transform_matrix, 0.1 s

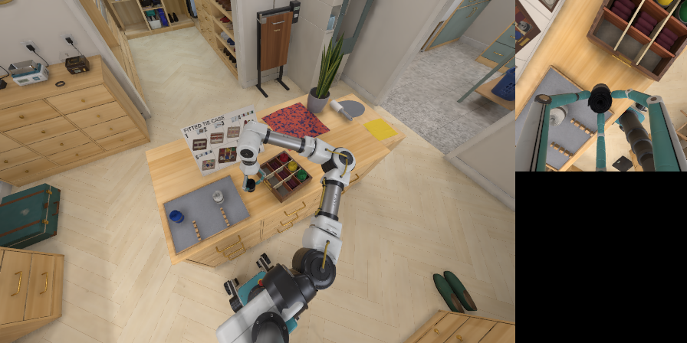R 475 -243 150, 1 1 -100, -100 -5 -1, 46, tips 0 -30 199, 25 15 199, -26 15 199. Camera 122 -47 925, 43 -29 -85, -56 -83 0
matrix: 0.047 -0.999 0.009 0.475 -0.999 -0.047 0.006 -0.243 -0.006 -0.009 -1.000 0.150; gripper: 0.046; thumb: 0.000 -0.030 0.199; index: 0.025 0.015 0.199; middle: -0.026 0.015 0.199

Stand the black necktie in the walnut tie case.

matrix: 0.047 -0.999 0.001 0.437 -0.999 -0.047 0.001 -0.311 -0.001 -0.001 -1.000 0.148; gripper: 0.032; thumb: 0.000 -0.023 0.198; index: 0.015 0.010 0.196; middle: -0.015 0.007 0.196
